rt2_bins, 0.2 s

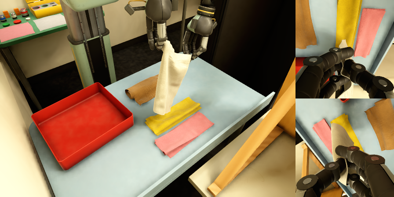R 528 3 375, 6 0 -100, -91 42 -5, 0, tips 0 -6 145, 23 -4 145, 0 9 149, -23 -4 145. L 536 165 274, 7 -32 -94, 100 2 7, 0, tips 0 7 145, 23 4 144, 0 -8 150, -23 4 144. Base. Camera 984 -375 714, -58 41 -70, 60 80 -2

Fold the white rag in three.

0 125 128 120 125 128 145 255 128 128 128 128 128 128 128 128 128 128 128 128 124 137 136 142 130 128 255 128 128 128 128 128 128 128 128 128 128 128 128 128 128 128
